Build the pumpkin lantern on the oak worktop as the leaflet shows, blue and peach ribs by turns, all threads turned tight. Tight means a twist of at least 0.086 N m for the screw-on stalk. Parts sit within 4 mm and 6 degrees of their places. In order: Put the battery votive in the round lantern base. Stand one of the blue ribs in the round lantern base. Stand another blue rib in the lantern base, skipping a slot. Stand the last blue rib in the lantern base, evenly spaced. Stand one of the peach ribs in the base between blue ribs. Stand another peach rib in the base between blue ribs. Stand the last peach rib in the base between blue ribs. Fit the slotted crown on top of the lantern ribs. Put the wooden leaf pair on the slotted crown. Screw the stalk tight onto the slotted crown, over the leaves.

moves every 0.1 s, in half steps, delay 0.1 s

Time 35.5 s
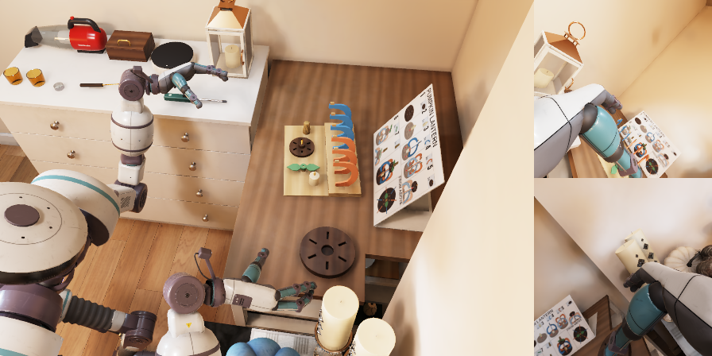C552 R501743375559541569575502434119t521486652i530630654m506630655e443786263 L445731530585520451448511415119t521513652i530370654m506370654e358830499

hold
R500496500e498512510 L500498500
R500488500e492534533 L500488500e483486503
R499478502e488542552 L500478500e473474506
R497466501e484534556 L497466501e475464506
R497456501e484520556 L497458501e480456506
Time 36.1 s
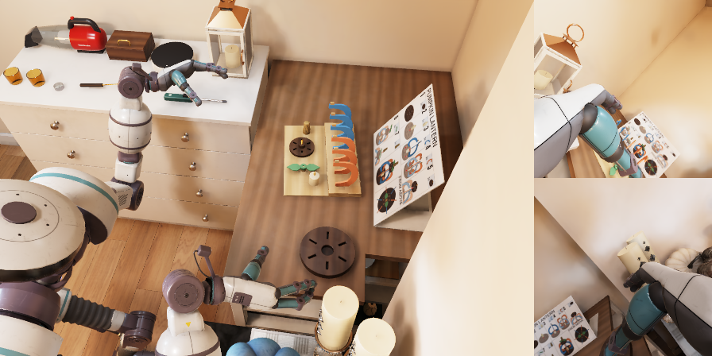C552 R501739376559541570576502434119t521486652i530630654m506630655e442791269 L445728530585520451448511415119t521513652i530370654m506370654e355827499

R500448500e485510559 L498450499e481450509
R500444500e489502563 L500444500e483446514
R500450500e488494552 L500448500e489450510
R501454503e488488543 L500452500501500498500e490454507
R502454501499500497500e488484536 L500454500e492458503
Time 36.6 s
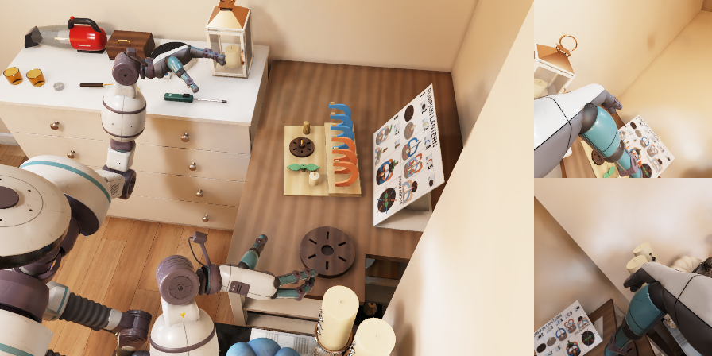C552 R501725375559541569575502434119t521486652i530630654m506630655e439792284 L445714530585520451448511415119t521513652i530370654m506370654e351814502

R500456500e486482531 L500458500e495460502
R498458499e487480529 L500458500e495458502
R499456502e488478532 L500456500e494456504
R500454500e489476535 L500454500e496456505
R499458502e487476529 L500458500e497458501
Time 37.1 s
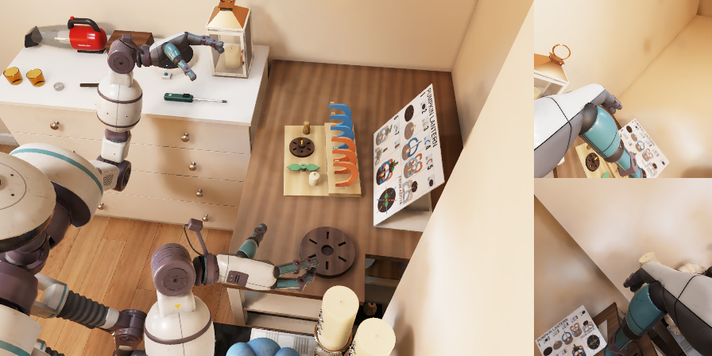C552 R501713375559541569576501435119t521486652i530630654m506630655e436787293 L445702530585520451448512415119t521513652i530370654m506370654e349802504

R500458500e485474528 L500458500498500499500e496458500
R500456500e484474530 L498458499e496458498
R500452500e485472535 L498456499e497456501
R500456500e482472531 L499458502e497456501
R499458502e478472530 L499458502e497456501
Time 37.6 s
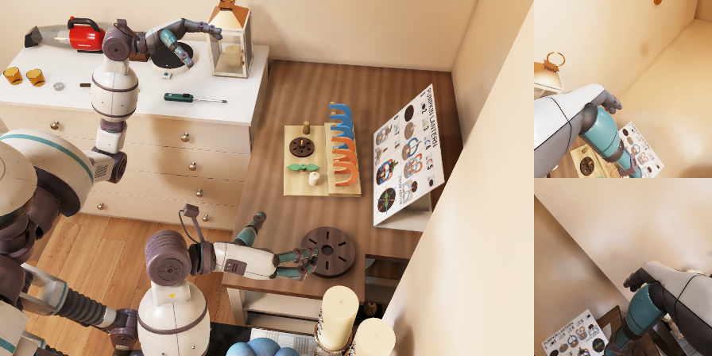C552 R501701375559541570576501435119t521486652i530630654m506630655e432780301 L445690530585519451448511415119t521513652i530370654m506370654e349791504

R500458500e475472532 L500458500e496456498
R500456500e472474542 L500456500e496454500
R500462500e467476544 L500460500e495456498
R502474501e458482540 L500470500e492462492
R502486501e455490541 L503482499501500503500e490470489
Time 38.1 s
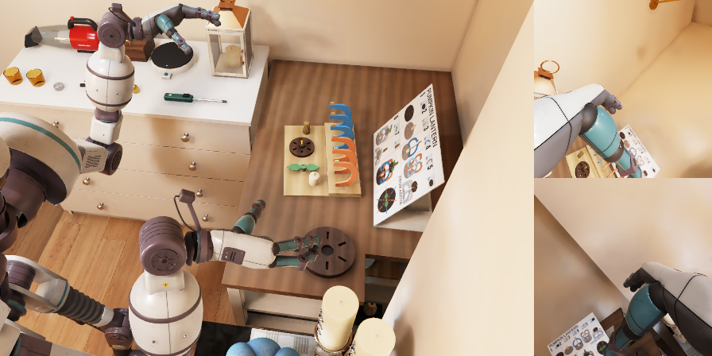C552 R501690375559541569576501435119t521486652i530630654m506630655e425772311 L445680530585519451448511415119t521513652i530370654m506370654e348779504

R502498501501502503500e464504545 Le491482496
R503504499e482510536 L502500501
R502506501e496508518
hold
hold
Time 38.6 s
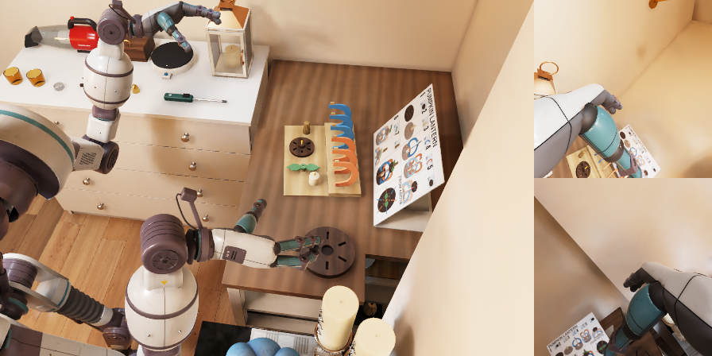C552 R501690375559541569575503434119t521486652i530630654m506630655e417773320 L445679530585520451448511415119t521513652i530370654m506370654e346775502

R499494497 L498500499
R500494485e511488465 L491512500500498500500
R502492466497502501500e521476428 L483530503500496500500
R504490443496504505500e527462396 L470548504500492500500
R503486425496504505500e523450375 L462562503500490500500
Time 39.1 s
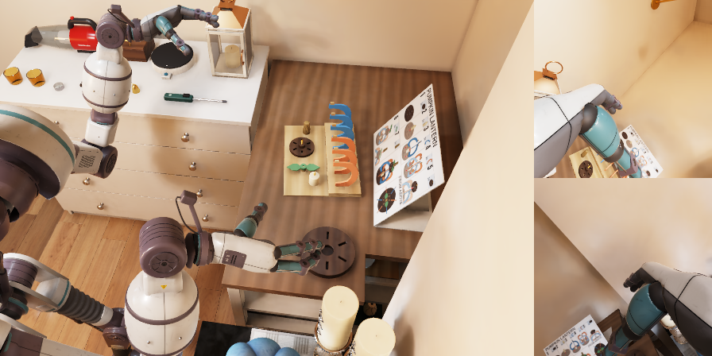C552 R502689371560542568574502433119t521486652i530630654m506630655e420770313 L443683531586520452450511414119t521513652i530370654m506370654e344777499

R501484410493504506500e517438350 L460564502500492500500
R497484403492506508500e507440361 L462558501500492500500
R494482401492506508500e497456398 L472542499500494500500
R489486403492506508500e489474427 L483528499
R485486406492506508500e486478439
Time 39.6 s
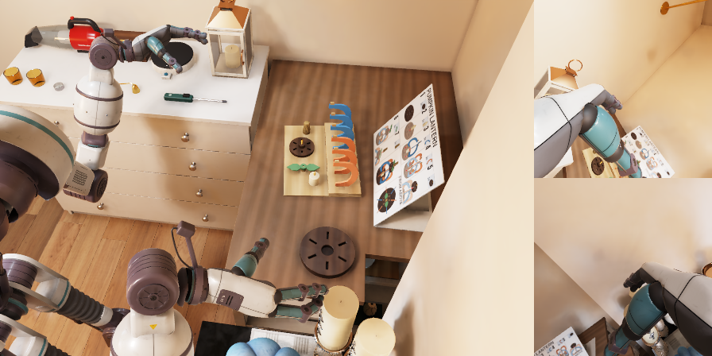C552 R501686346561549562571502429119t521486652i530630654m506630655e423757280 L434697531589520459456511411119t521514652i530370654m506370654e337788482

R483486405492506508500e485478441 L499504502
R479484405492506508500e482478442 L500500500
R472486405492506508500e480480443
R468484405492506508500e470464421
R466488408491508509500e450440381
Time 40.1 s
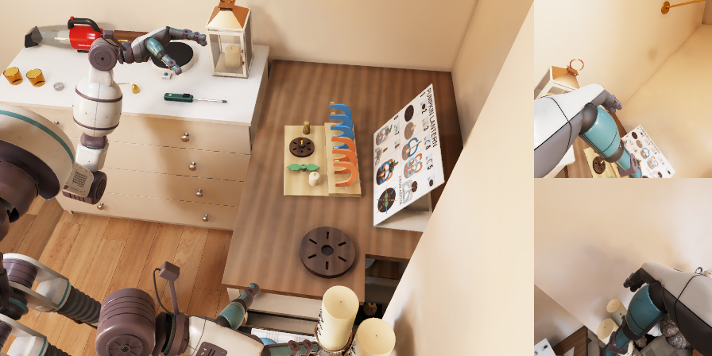C552 R496683320560557555567502425119t521486652i530630654m506630655e418752264 L433699532589520459456511411119t521514652i530370654m506370654e336788480

R462486409492508508500e439432376
R457488411494506508500e440450403
R459492425494506508500e440454419
R467490441495504506500e436442417 L502498501500498500500
R476492461496502505500e445448432 L501500503
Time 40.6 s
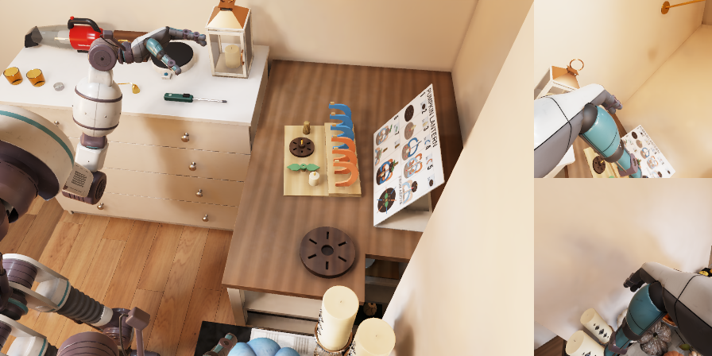C552 R486680298560564548561502421119t521486652i530630654m506630655e403739237 L433698531589520459456511411119t521514652i530370654m506370654e336788480

R485498474498502504500e464466458
R492496488e483482479
hold
hold
L500500500
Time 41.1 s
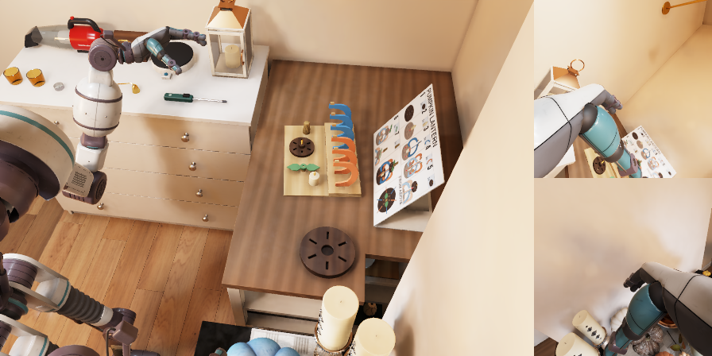C552 R483680293559566547561502421119t521486652i530630654m506630655e394731226 L433698532589520459457511410119t521514652i530370654m506370654e336788480

hold
B502503501
B504509503
B508515504
B511521506
B514526508
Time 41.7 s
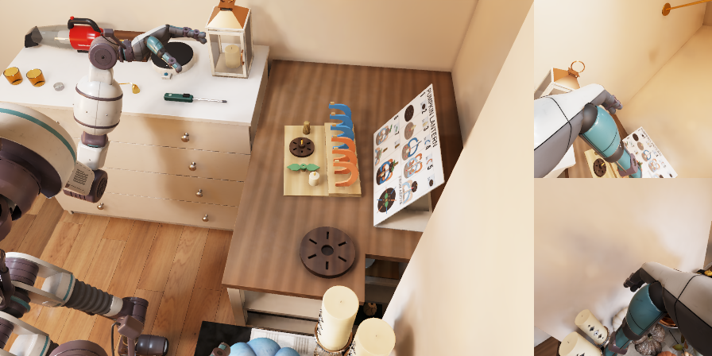C552 R485680296558566547561502421119t521486652i530630654m506630655e398731230 L434698534590520460458511410119t521514652i530370654m506370654e337788483

B515531509
R502500501 B517534510
B518535510
B519536511
B518536510
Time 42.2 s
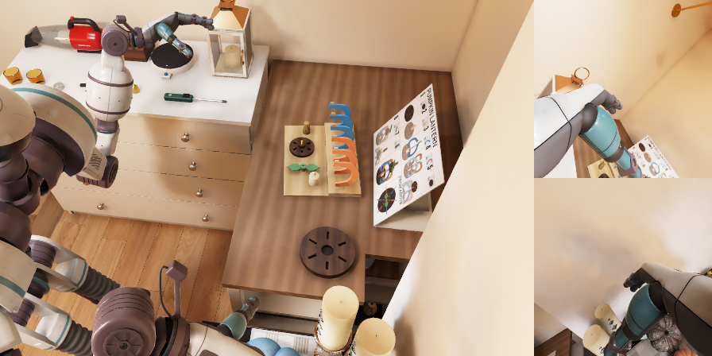C552 R498679317557566549564502423119t521486652i530630654m506630655e412731247 L439698554591520463461511409119t521514652i530370654m506370654e344788499

B517534510
B516531509
B514527508
B511522507
B509517505
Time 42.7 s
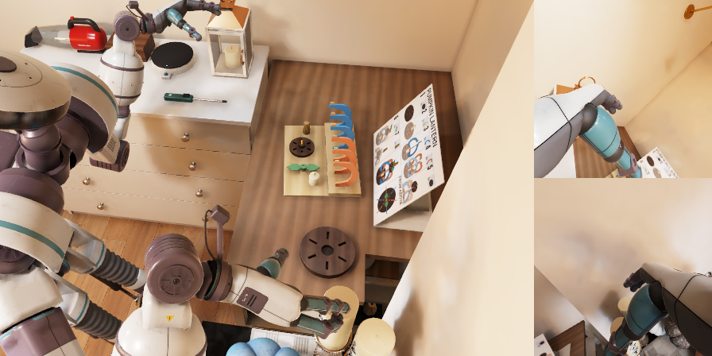C552 R511680340555566551566502425119t521486652i530630654m506630655e428731267 L443699574592520466464511407119t521514652i530370654m506370654e350788515

B506511503
hold
hold
hold
hold
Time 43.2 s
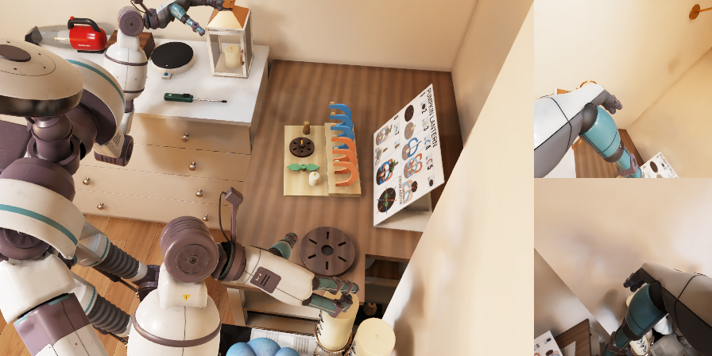C552 R515680347554566551567502426119t521486652i530630654m506630655e432731272 L445699580592520467465511407119t521514652i530370654m506370654e352788520

hold
hold
Lm500501500
Li498500500m500515501
Li495500500m500553484
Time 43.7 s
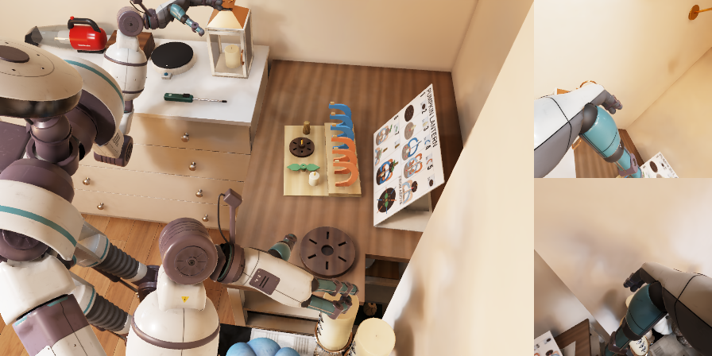C552 R514680346554566551567502426119t521486652i530630654m506630655e432731272 L445699580592520467465511407119t521514652i530370654m506370654e352788520

Li493500499m502570455
Li494500499m503554446
Lm502523460
hold
Lm500502492
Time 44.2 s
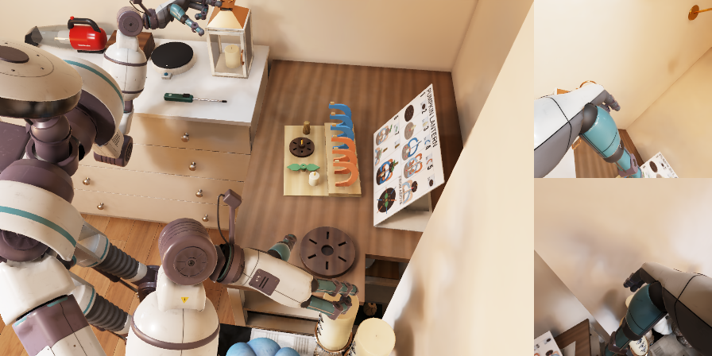C552 R514680346554566551567502426119t521486652i530630654m506630655e432731272 L444698580592520467465511407086t521514652i522371653m508444602e352788520

Lm500500494
hold
hold
hold
hold
L503500497
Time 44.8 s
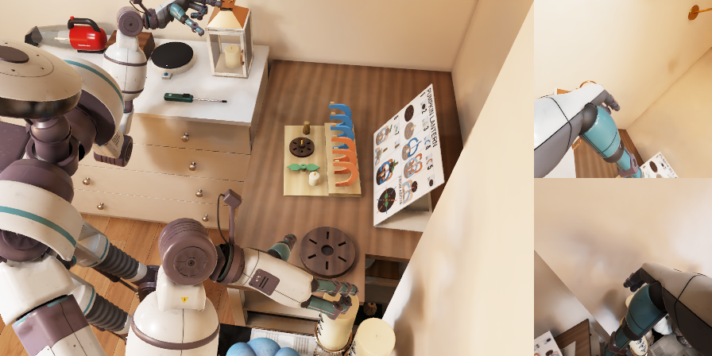C552 R514680346554566551567502426119t521486652i530630654m506630655e432731272 L444698580592520467465511407086t521514652i522371653m508445593e352788520

L507500494500502500500
L513500490499504502500
L518500488499504502500
L525502483499506502500
L531502479498508504500e516498509
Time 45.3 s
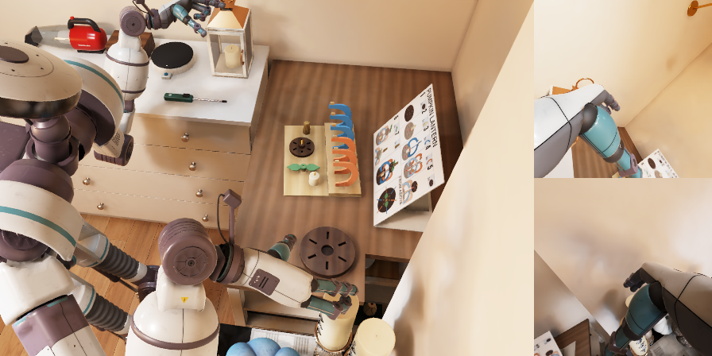C552 R514680346555566551567502426119t521486652i530630654m506630655e432731272 L448699577591521465462510408086t521514652i522371653m508445593e352788521

L536502474498510504500e519498511
L541502468498510504500e518496513
L543504462499512506500e516496514
L547502458499514506500e519494515
L550504452499514506500e521494516
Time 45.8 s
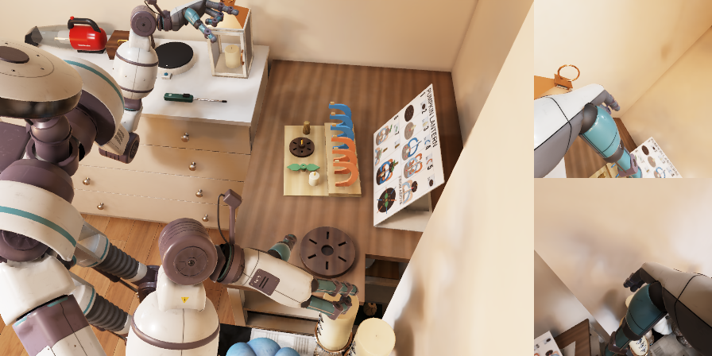C552 R514679346555566551567502426119t521486652i530630654m506630655e432731272 L458699569586524456453507412086t521514652i522371653m508445593e357787524

L553506449499514508500e522494519
L556506444500516509500e526492520
L556506438500518509500e528490521
L555508430500518511500e528490521
L555510426501520512500e530488522
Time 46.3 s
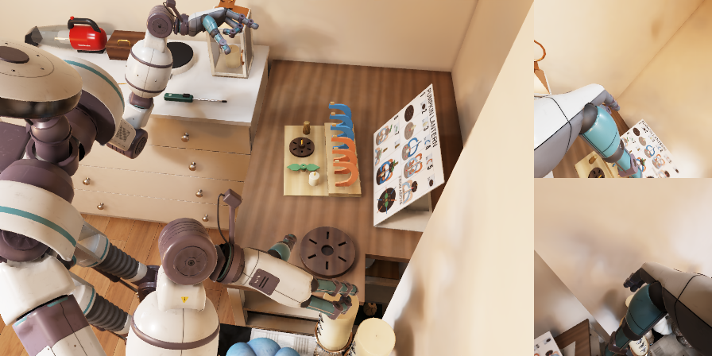C552 R514680346555566551567502426119t521486652i530630654m506630655e432731272 L472701553577530444440503420086t521514652i522371653m508445593e363785529

L555512421501520512500e530486522
L553516416501520513500e531486525
L550518413502520514500e532484525
L547520409504520515500e535482524
L542524407505520518500e535480524
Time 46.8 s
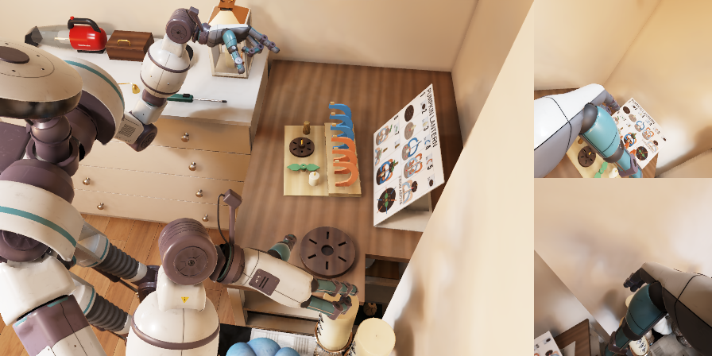C552 R514680346555566551567502426119t521486652i530630654m506630655e432731272 L486706530561539431427496432086t521514652i522371653m508445593e371782535

L537528403507522518500e534478526
L531532400507522518500e534478526
L524536401508520521500e536476527
L517542403510520522500e536476527
L511544402512520523500
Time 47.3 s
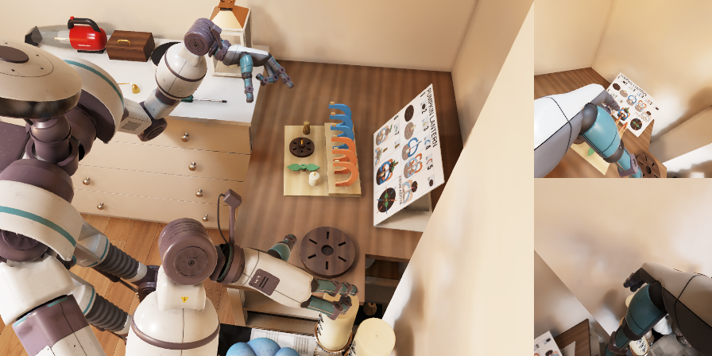C552 R514680346555566551567502426119t521486652i530630654m506630655e432731272 L494715504539553425417486446086t521514652i522371653m508445593e381776541

L504552403512518523500
L499552410514518522500
L494552414515520520500
L495548419517522516500
L499540423519524511500e547466521
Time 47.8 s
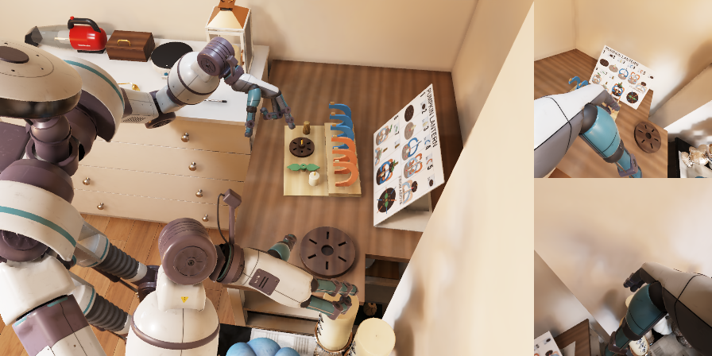C552 R514680346555566551567502426119t521486652i530630654m506630655e432731272 L493729479514568428412475459086t521514652i522371653m508445593e390769548

L506528428523526503500e554460522
L513516431522528495500e560460518
L519508438522530490500e562462514
L523502444521532487500e561462512
L526494450520530485500e557458510
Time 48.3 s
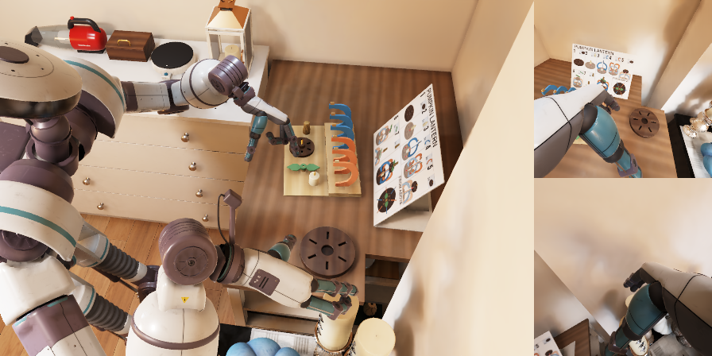C552 R514680346555566551567502426119t521486652i530630654m506630655e432731272 L495736462499582442404482477086t521514652i522371653m508445593e405759553

L527494455519530482500e553458508
L525496459519530482500e551456509
L524498460521530483500e549456509
L526498466522528481500e546452510
L526500472523526482500e541450512
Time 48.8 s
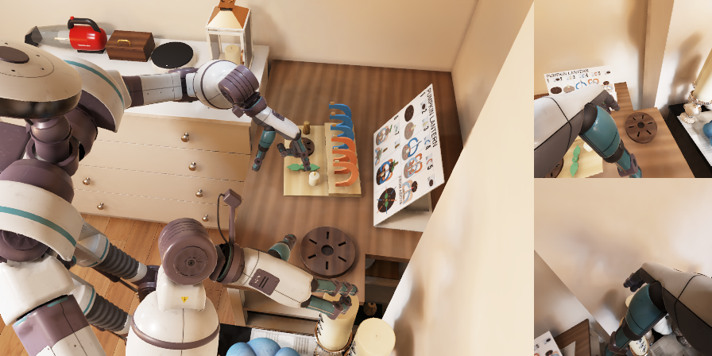C552 R514679346555566551567502426119t521486652i530630654m506630655e432731272 L501735451498592461400499503086t521514652i522371653m508445593e420748556

L524504476523526484500e537450510
L524502480523526484500e535446511
L524508486523526484500e529446513
L524508491524524485500e527446512
L524508495524522485500e526446511
